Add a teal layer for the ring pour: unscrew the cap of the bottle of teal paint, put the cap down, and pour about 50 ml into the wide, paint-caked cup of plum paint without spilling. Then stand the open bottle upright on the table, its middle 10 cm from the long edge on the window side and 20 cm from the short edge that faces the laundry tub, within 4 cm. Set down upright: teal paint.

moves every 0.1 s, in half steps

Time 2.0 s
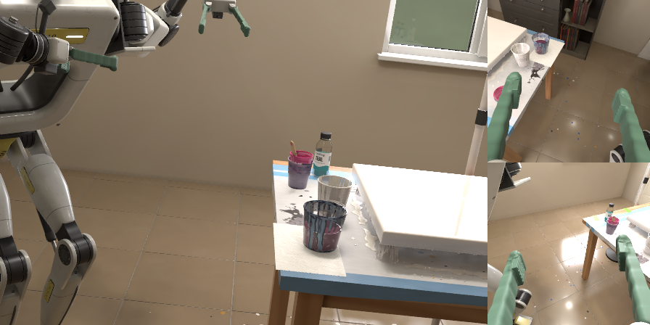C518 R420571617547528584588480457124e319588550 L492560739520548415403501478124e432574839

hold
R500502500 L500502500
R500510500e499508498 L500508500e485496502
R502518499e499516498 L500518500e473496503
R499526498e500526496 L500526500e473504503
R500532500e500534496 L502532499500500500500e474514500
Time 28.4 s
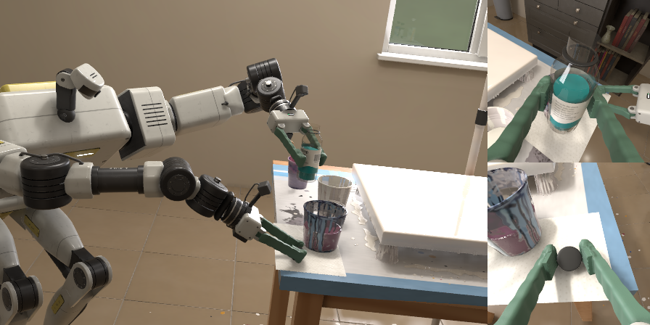C518 R551662588588547505506500400030e408628575 L558617626542543420411500454044e521609758

L571460508499494498500
L555470506
R500500500 L538480504500496500500
L518488503
hold
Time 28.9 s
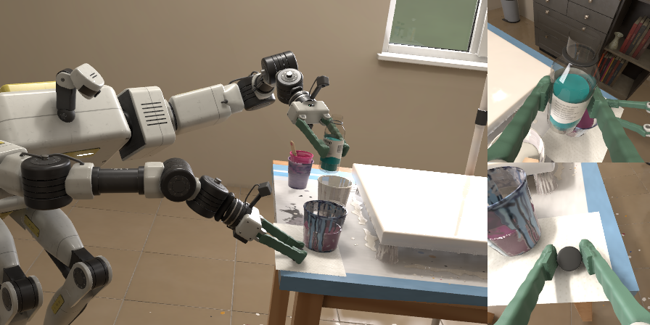C518 R551662588588547505506500400030e408628575 L569611628544542421413500451044e521606756

hold
L500500500
R500500500500500500527 L500500500
hold
hold
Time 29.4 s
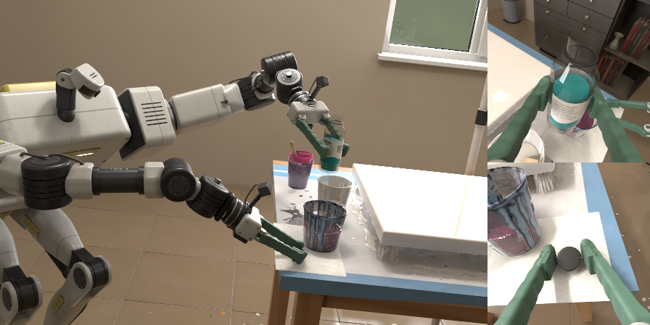C518 R551662588588547505506500400039e408628575 L569612627544542421413500451044e521606756

hold
hold
hold
R498498501
R493488500
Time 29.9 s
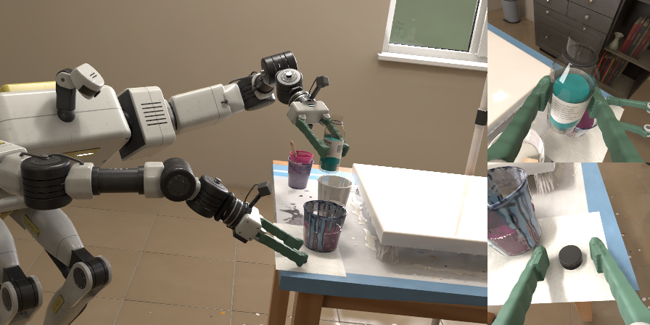C518 R551662588588547505506500400057e408628575 L569612627544542421413500451044e521606756

R482474497
R466460495
R451450493500502500500
R431454484500506504500
R414466476501510506500
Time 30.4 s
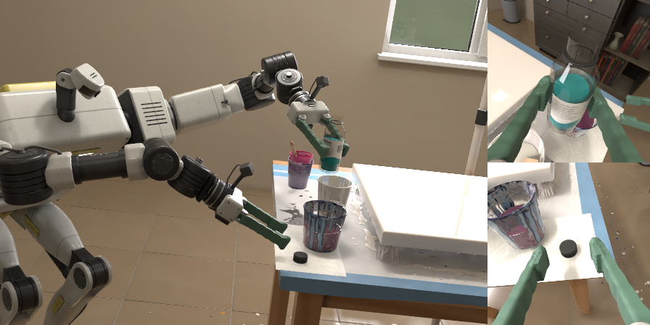C518 R538651585588548502502500400057e399623565 L569612628544542421413500451044e521606756

R404482470501514506500 L506500499504496495500
R402494467503514508500 L514504496508494490500
R402502467502514511500 L524508492510490486500e505492474
R401506465502516511500e442478461 L532510492513484480500e505488466
R401506465502518511500 L539512490516482476500e503484460
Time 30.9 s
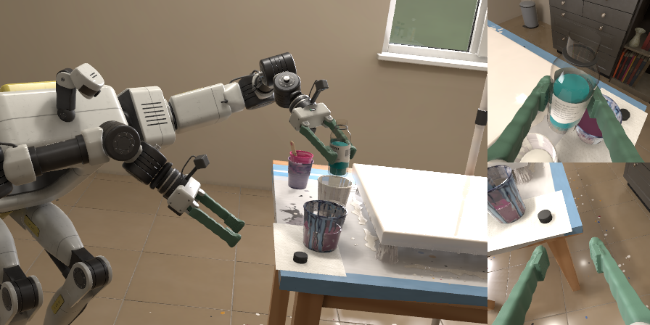C518 R510650577584554491488501401057e382619551 L575614626557543430419516444044e521604751

R399506466502518511500 L540512489517482475500
R400508468502516511500 L539516490519482474500
R401508465502516511500 L535514492521484473500
R401506465502516511500 L529516494521486473500
R401506465502516511500e446474482 L523518495522490472500e499492475
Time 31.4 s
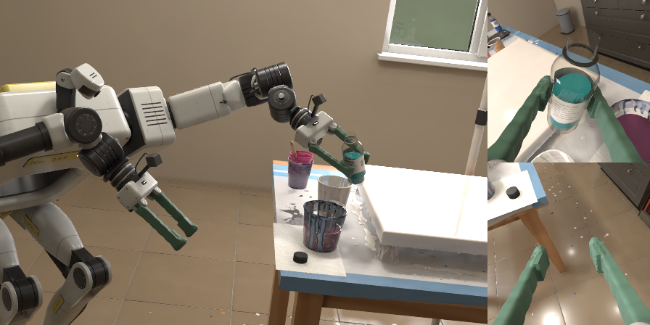C518 R483651568577560479473502404057e366615543 L584618623576537447435546440044e521599739

R401506465502518511500e444468486 L513520499522494472500e502498473
R402506467502518511500e438452491 L507522500524496474500e502502477
R405508469502516511500e440456495 L503524501526498474500e502504480
R415504470501514509500e445468494 L501524502526500474500
R435504479503512508500e460472499 L502526503526500474500
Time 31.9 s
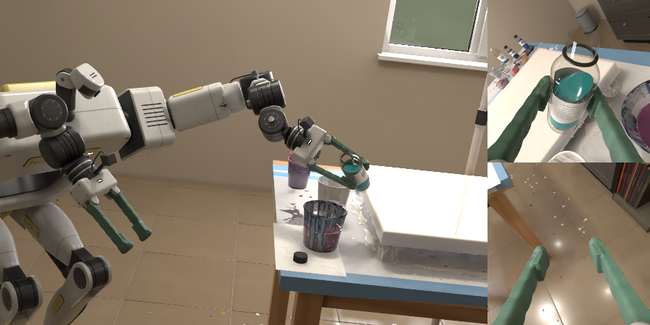C518 R458652560569565469459500409057e350606540 L586625624585528456452574453044e522600733

R458504486501508506500e470468505 L501526502525500475500
R479504492500504504500e484478505 L501524502522500479500
L501520502517500482500
L501514502513500487500
L501508502509500492500
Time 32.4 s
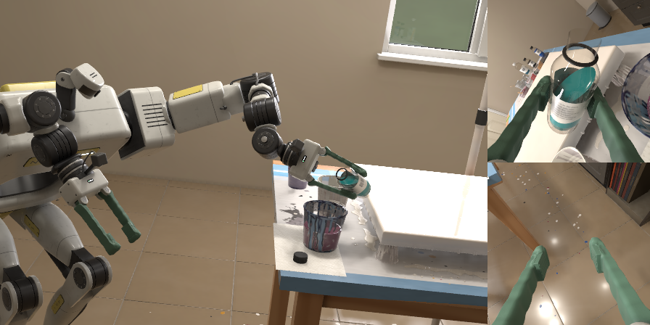C518 R454653558567567468457500410057e345601540 L586630624589520460466588467044e522600730

L500502500
hold
hold
hold
hold
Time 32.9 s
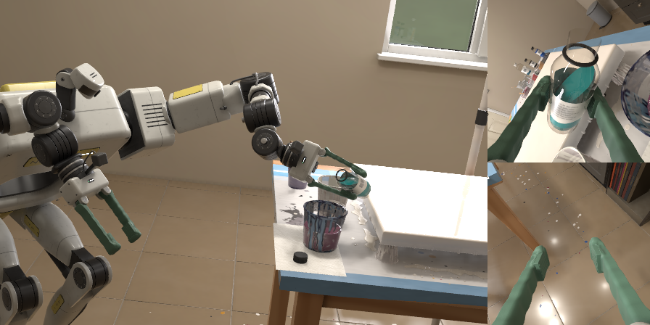C518 R454653558567567468457500410057e345601540 L586630624590520460466588467044e522600729

hold
hold
hold
hold
hold
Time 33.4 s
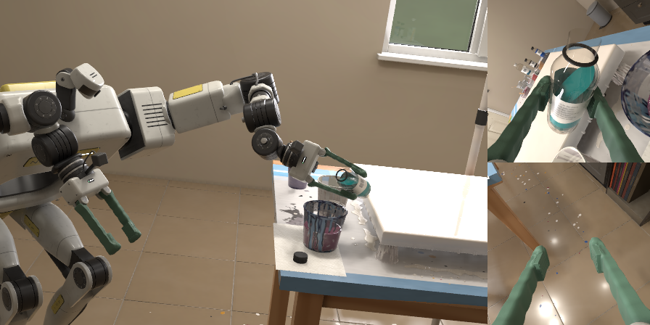C518 R454653558567567468457500410057e345601540 L586630624590520460466588467044e522600729

L502504503511500488500
L505510504521500477500
L504512502524500474500
L502512503525500475500
L502502503525500475500e500496488
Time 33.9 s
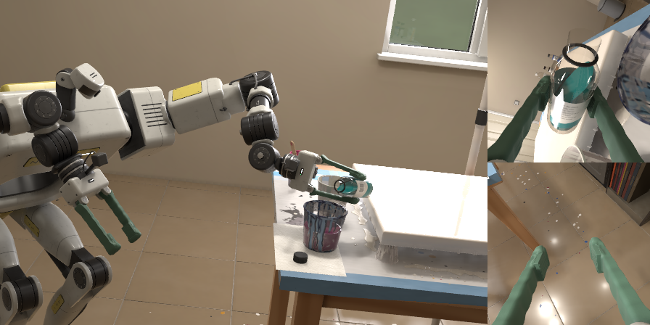C518 R454653558567567468457500410057e345601540 L587633625593508463486598486044e522599727

L500490500525500475500
L499482498525500475500
R498500501 L497476499523500476500e492484495
L497482499515500486500e498496501
hold
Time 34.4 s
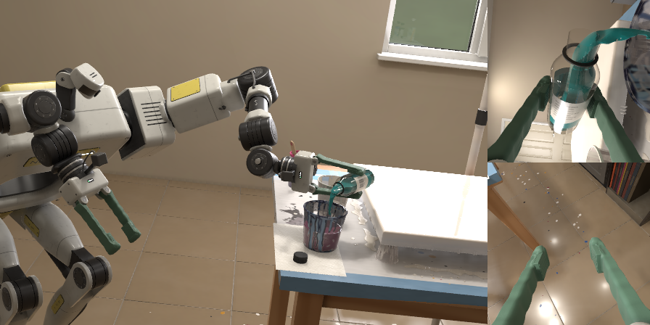C518 R454653559567567468457500410057e345601540 L587629625593498464504600504044e520596725

hold
hold
hold
hold
hold
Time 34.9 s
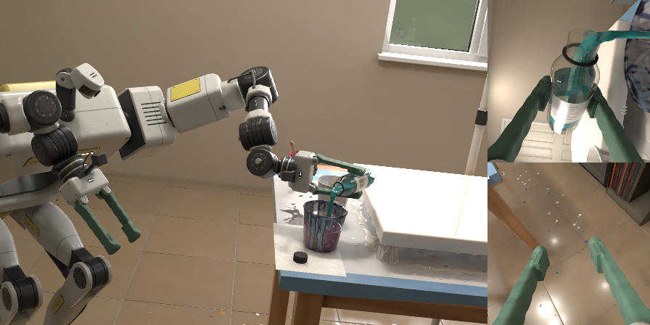C518 R454653559567567468457500410057e345601540 L587629625593498464504600504044e520596725

hold
hold
hold
hold
hold
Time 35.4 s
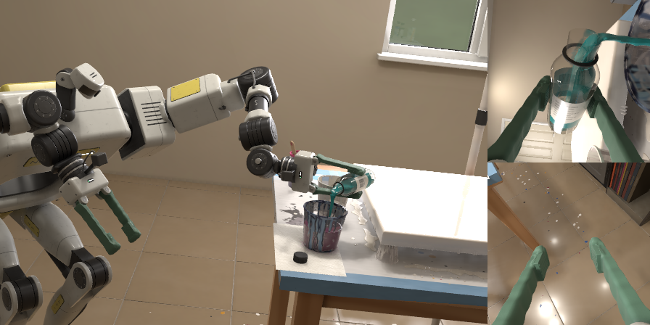C518 R454653559567567468457500410057e345601540 L587629625593498464504600504044e520596725

hold
hold
hold
hold
hold
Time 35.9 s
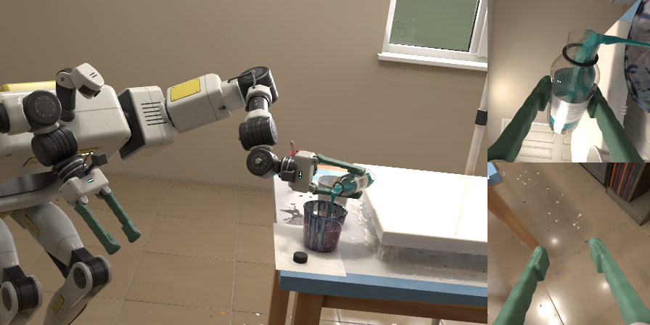C518 R454653559567567468457500410057e345601540 L587629625593498464504600504044e520596725

hold
hold
hold
hold
hold
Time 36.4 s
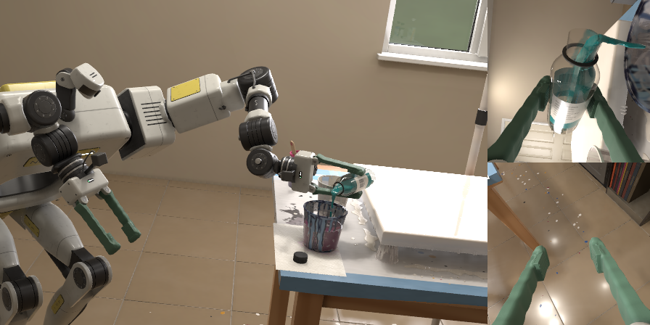C518 R454653559567567468457500410057e345601540 L587629625593498464504600504044e520596725

hold
hold
hold
hold
hold
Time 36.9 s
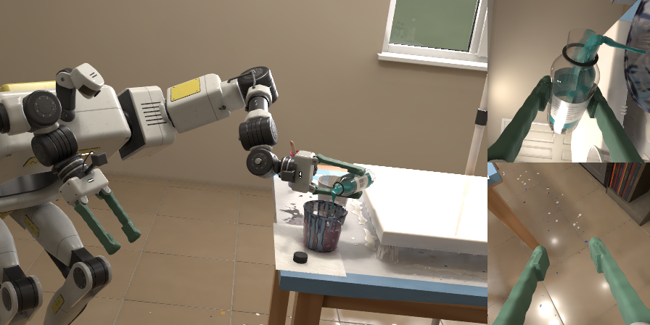C518 R454653559567567468457500410057e345601540 L587629625593498464504600504044e520596725

hold
hold
hold
hold
hold
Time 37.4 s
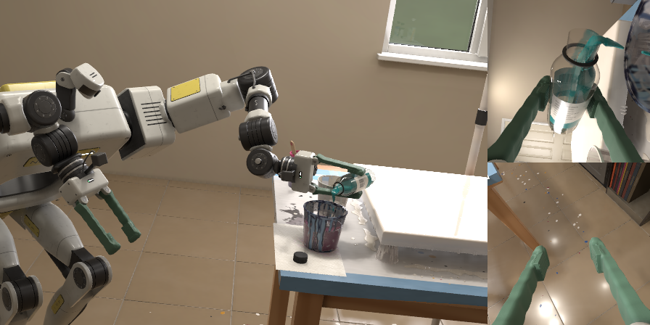C518 R454653559567567468457500410057e345601540 L587629625593498464504600504044e520596725

hold
hold
hold
L500502500498500501500
L501512502490500511500e512526511
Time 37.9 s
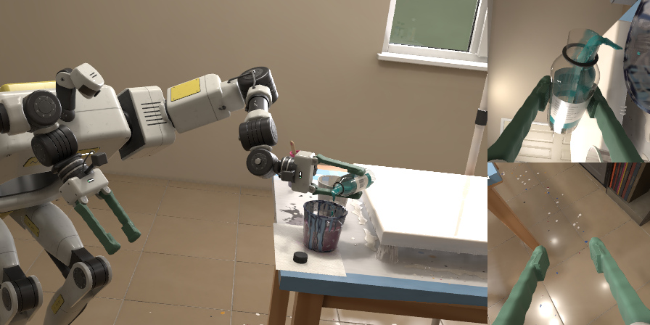C518 R454653559567567468457500410057e345601540 L587629624593498464503600502044e521597725

L501520502479500520500e516540518
L502522503475500525500
L500512500475500525500
L499498498475500525500
L496490498475500525500
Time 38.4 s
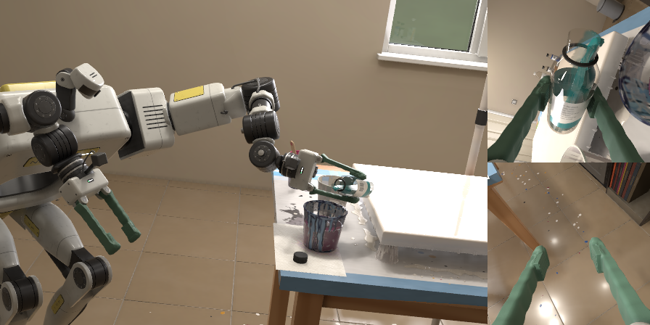C518 R454653559567567468457500410057e345601540 L587632625592512462479596480044e524604729

L495488496475500525500
L495486496475500525500
L494480494475500525500e499502510
L494472494475500525500
L498470497474500526500
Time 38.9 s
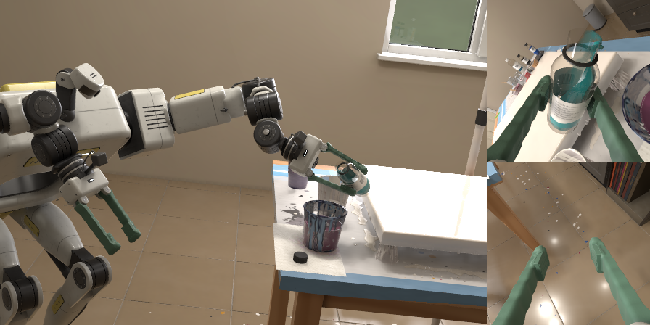C518 R454653559567567468457500410057e345601540 L586627623587524458458580458044e524604731

L499468498474500526500
L500472500475500525500
L500474500475500525500
L500474500474500526500
L497476499475502525500
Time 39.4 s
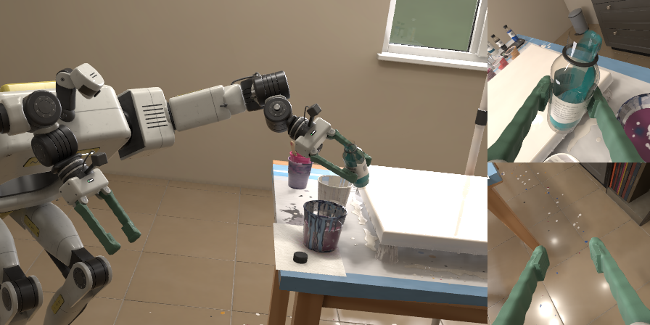C518 R454653559567567468457500410057e345601540 L586620623580534451440555442044e523602734

L497486499485502514500
hold
hold
hold
hold
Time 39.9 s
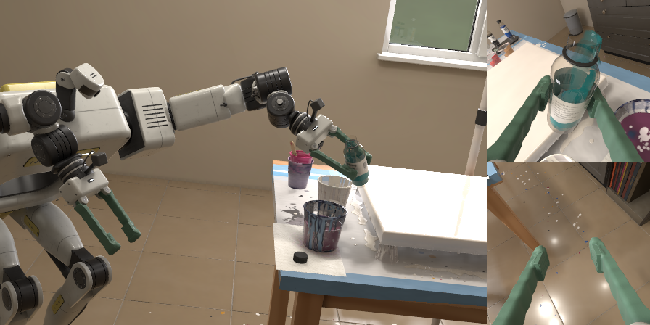C518 R454653559567567468457500410057e345601540 L586618623578535449438550440044e523602736

hold
hold
hold
hold
hold
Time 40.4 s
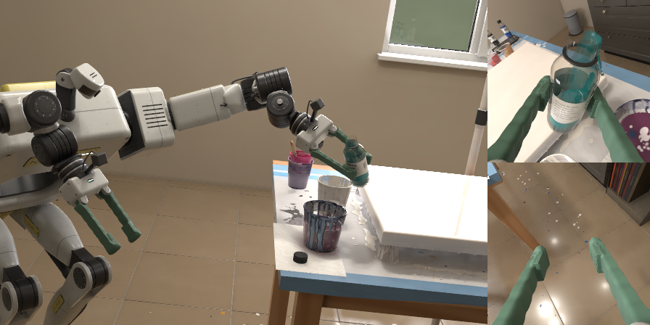C518 R454653559567567468457500410057e345601540 L586619623578535449438550440044e523602736

hold
hold
L501496516498498504500
L503494536494498509500
L505488561487500513500
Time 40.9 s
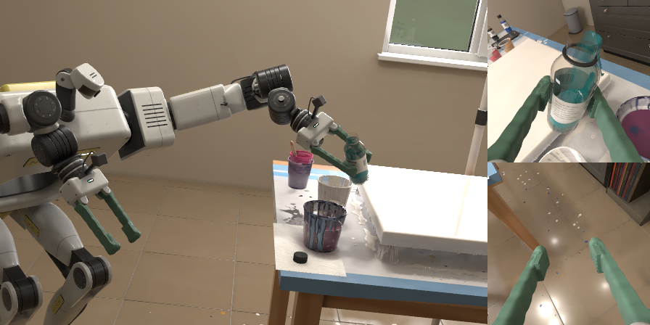C518 R454653559567567468457500410057e345601540 L586618628577537448437546438044e523602739

L505486580482500516500
L504484594479498520500
L503484599480498522500e487532586
L504484601482498521500
L508486603483498518500
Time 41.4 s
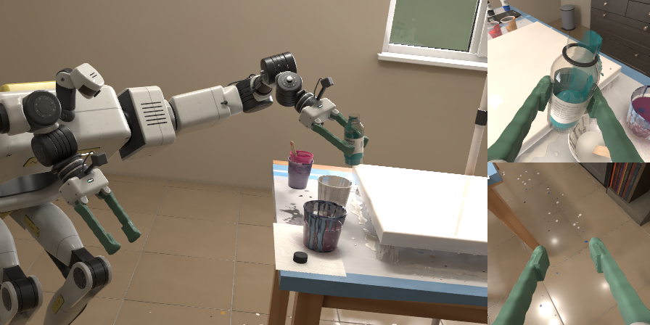C518 R454653559567567468457500410057e345601540 L588614655571540442432521430044e520610763

L508486603483498515500
L506490605487496513500
L505492603489496512500
L505492603490498511500
L506492605494498509500
